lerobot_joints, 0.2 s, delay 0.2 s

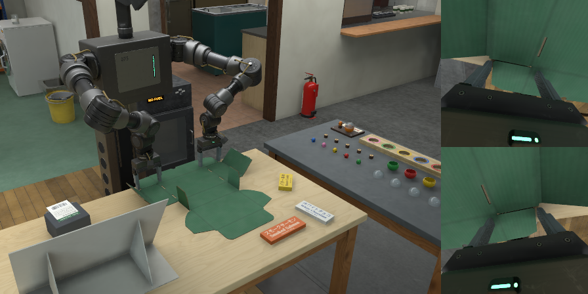R joints 83 15 -123 121 -60 -24 16, 351 -131 14, 0 4 -100, -10 -99 -4, 91. L joints 82 26 -119 118 -61 -22 -7, 380 182 14, 0 -4 -100, -9 -100 4, 91. Torso joints 783. Base. Camera 1660 -911 916, -66 60 -44, 67 74 0
{"right_j1.pos": 82.6, "right_j2.pos": 15.3, "right_j3.pos": -122.6, "right_j4.pos": 120.6, "right_j5.pos": -60.3, "right_j6.pos": -23.7, "right_j7.pos": 16.4, "right_grip.pos": 82, "left_j1.pos": 81.5, "left_j2.pos": 26.2, "left_j3.pos": -119.2, "left_j4.pos": 118.3, "left_j5.pos": -61.2, "left_j6.pos": -21.7, "left_j7.pos": -7.2, "left_grip.pos": 82, "t1.pos": 782.7, "forward.pos": 0.0, "left.pos": 0.0, "turn_left.pos": 0.0}

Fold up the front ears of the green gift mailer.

{"right_j1.pos": 82.7, "right_j2.pos": 14.9, "right_j3.pos": -121.9, "right_j4.pos": 120.6, "right_j5.pos": -60.2, "right_j6.pos": -23.5, "right_j7.pos": 16.7, "right_grip.pos": 82, "left_j1.pos": 81.6, "left_j2.pos": 25.6, "left_j3.pos": -118.6, "left_j4.pos": 118.5, "left_j5.pos": -61.2, "left_j6.pos": -21.4, "left_j7.pos": -6.4, "left_grip.pos": 82, "t1.pos": 782.6, "forward.pos": 0.1, "left.pos": 0.0, "turn_left.pos": 0.0}
